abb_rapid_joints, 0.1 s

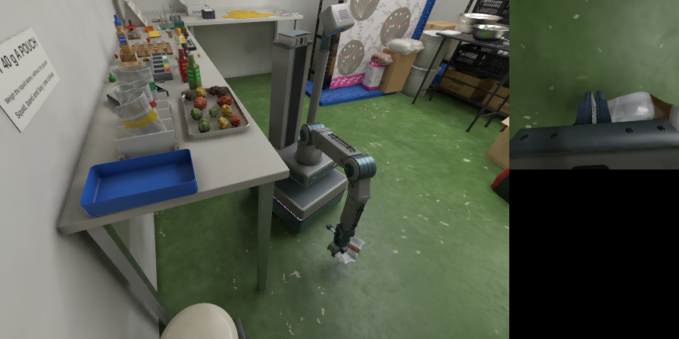R joints 22 74 0 103 5 4 -21, 463 -162 63, 0 0 -100, 9 100 0, 6. Torso joints 12. Base. Camera 694 -902 1236, -59 47 -66, 62 78 0
MoveAbsJ [21.8,73.6,-0.2,102.8,4.5,3.8,-21.3], vmax, fine, tool0;
g_MoveTo 5.8;
Set_torso [11.6];
Set_base [0.0,0.0,0.0];

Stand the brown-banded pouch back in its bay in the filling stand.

MoveAbsJ [22.5,77.9,-0.1,98.8,3.3,3.5,-22.4], vmax, fine, tool0;
g_MoveTo 20.7;
Set_base [0.1,0.0,0.0];
